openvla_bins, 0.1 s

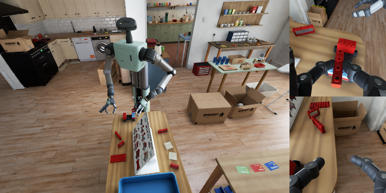R -362 166 1382, 6 95 -31, -100 4 -6, 47, tips 0 -33 144, 23 102 129, 0 31 146, -23 102 129. L -102 130 1373, -76 64 13, -31 -53 79, 9, tips 0 16 144, 23 -86 142, 0 -11 146, -23 -85 143. Base. Camera 1883, -3 -79 -61

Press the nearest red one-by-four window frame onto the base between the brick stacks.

128 128 128 128 128 128 95 128 128 128 128 128 128 128 128 128 128 128 128 114 135 124 128 138 135 0 128 128 128 128 128 128 128 128 128 128 128 128 128 128 128
